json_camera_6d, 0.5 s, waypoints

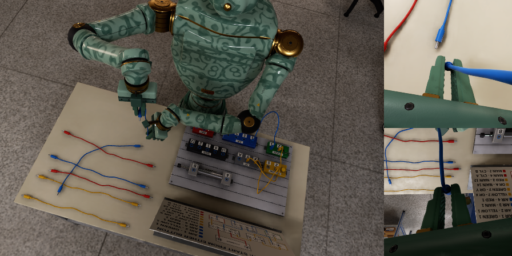R -170 -54 939, -9 57 82, 100 6 7, 10. L -190 32 1277, -56 40 72, -12 -91 41, 10. Base. Camera 2083, 9 -42 -90
{"right": {"position": [-0.170, -0.054, 0.939], "rotation": [0.011, -0.819, 0.574, 0.996, 0.060, 0.067], "gripper": 0.010}, "left": {"position": [-0.190, 0.032, 1.277], "rotation": [-0.818, -0.147, -0.557, -0.116, -0.905, 0.409], "gripper": 0.010}, "base": [0.000, 0.000, 0.000]}

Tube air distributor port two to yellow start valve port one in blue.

{"right": {"position": [-0.123, -0.040, 0.982], "rotation": [0.416, -0.804, 0.426, 0.905, 0.410, -0.109], "gripper": 0.000}, "left": {"position": [-0.122, 0.012, 1.202], "rotation": [-0.809, -0.150, -0.568, -0.117, -0.906, 0.406], "gripper": 0.000}, "base": [0.000, 0.000, 0.000]}
